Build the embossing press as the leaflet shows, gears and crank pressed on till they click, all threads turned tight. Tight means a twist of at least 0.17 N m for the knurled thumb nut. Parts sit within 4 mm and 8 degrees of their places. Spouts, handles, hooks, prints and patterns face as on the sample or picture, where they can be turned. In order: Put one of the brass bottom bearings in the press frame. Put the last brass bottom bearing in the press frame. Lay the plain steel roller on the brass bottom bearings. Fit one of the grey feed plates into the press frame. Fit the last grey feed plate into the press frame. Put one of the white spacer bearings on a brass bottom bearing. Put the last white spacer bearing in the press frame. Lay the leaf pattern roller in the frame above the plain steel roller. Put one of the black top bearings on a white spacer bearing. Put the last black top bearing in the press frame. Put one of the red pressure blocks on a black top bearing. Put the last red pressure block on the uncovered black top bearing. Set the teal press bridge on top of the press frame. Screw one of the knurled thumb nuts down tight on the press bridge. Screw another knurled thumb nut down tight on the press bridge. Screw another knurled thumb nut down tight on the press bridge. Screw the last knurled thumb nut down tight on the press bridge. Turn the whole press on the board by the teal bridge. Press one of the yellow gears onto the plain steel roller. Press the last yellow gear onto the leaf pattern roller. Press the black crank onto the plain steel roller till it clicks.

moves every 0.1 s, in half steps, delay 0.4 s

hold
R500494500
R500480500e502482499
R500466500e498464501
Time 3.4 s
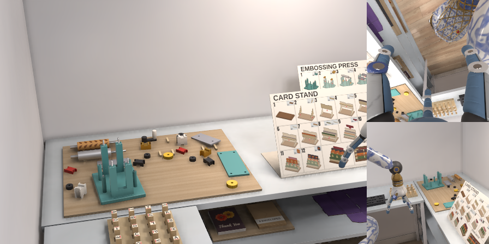C525 R635677556499600501438500421142t500418647i571541647m429541647e653572488

R500462500e497456502
R500470500e497466502
R500484500e498482501
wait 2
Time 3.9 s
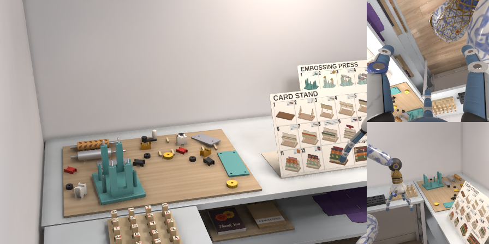C525 R636672556499600501438500421142t500418647i571541647m429541647e653569487

R500498500
B502500500
B505501499
B510503499
B515505498
B520505497
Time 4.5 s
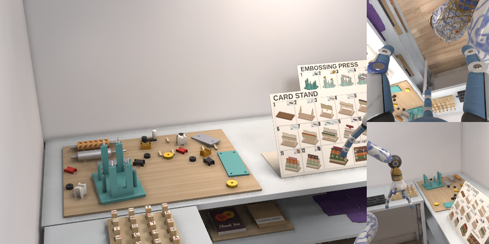C525 R636669556499600501438500421142t500418647i571541647m429541647e653564488

B524506497
B527507497
B531509496
B535510495
B538510495
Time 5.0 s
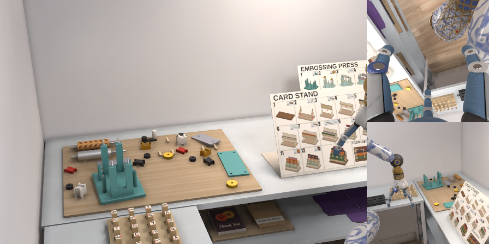C525 R630669558499600501438500422142t500418647i571541647m429541647e647564490

B540510495
B543511495
B545512494
B547513494
B548513494
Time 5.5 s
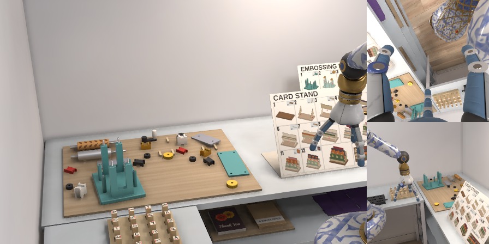C525 R614669566499600501437500423142t500418647i571541647m429541647e630564498

B549513493
B550513493
B550513494
B549513494
B548513494
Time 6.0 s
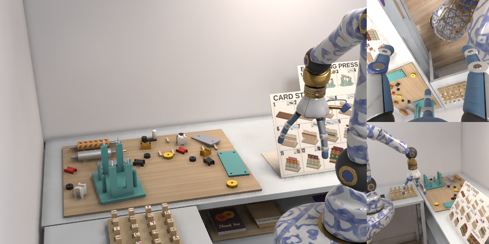C525 R593669578499600501435500424142t500418647i571541647m429541647e607564509

B546512494
B545512494
B543512494
B541511495
B537510495
